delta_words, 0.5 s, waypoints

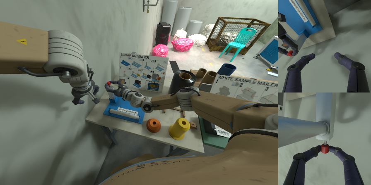R -200 416 465, -79 2 61, -61 -1 -79, 14, tips 0 -14 145, 0 16 146. L -257 365 303, -31 89 33, -62 7 -78, 53, tips 0 35 146, 0 -34 146. Base. Head -21 47. Camera 623, 0 74 68, 100 0 0

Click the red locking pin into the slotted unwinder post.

R down 13 tipaway 0 close 14t500524488i500465480 L right 0 open 1t500501500i500500500 B500500500 E500500
